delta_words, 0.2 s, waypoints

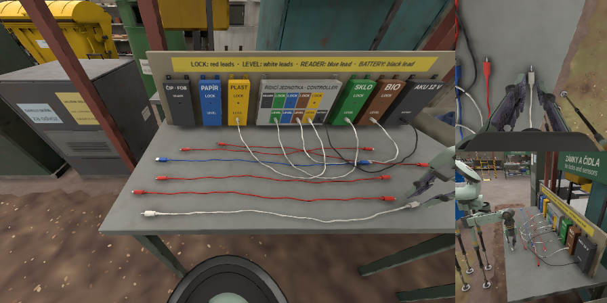R 520 359 219, 7 100 2, 24 0 -97, 21. Base. Head 0 42. Camera 409, 0 67 74, 100 0 0

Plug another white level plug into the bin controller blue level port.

R left 7 down 22 near 2 tipaway 0 B500500500
